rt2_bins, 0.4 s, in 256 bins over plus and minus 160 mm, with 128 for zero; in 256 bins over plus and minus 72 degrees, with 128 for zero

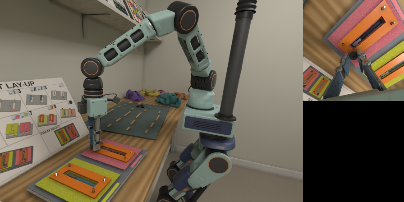R 395 413 51, 1 1 -100, -86 51 0, 23. Base. Camera 47 845 359, 29 -93 -24, -95 -31 6

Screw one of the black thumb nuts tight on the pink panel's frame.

0 128 128 128 128 128 96 190 128 128 128
